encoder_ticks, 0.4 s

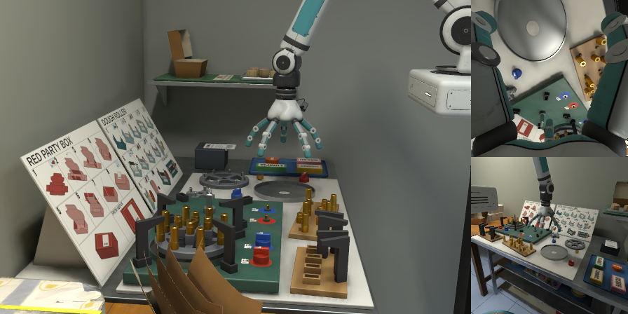R joints 15 38 118 1 25 -107, 497 -112 167, 0 1 -100, -2 100 1, 158, tips 0 -108 134, 102 -33 135, 64 87 135, -64 87 135, -102 -33 135. Torso joints 828. Base. Camera 497 1464 525, 9 -97 -24, -100 -9 2
2216,2476,3388,2063,2330,830,158,0,-108,134,102,-33,135,64,87,135,-64,87,135,-102,-33,135,828,0,0,2048

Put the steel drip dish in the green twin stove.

2309,2608,3310,2049,2275,749,158,0,-108,134,102,-34,135,64,87,135,-64,87,135,-102,-34,135,828,0,0,2048
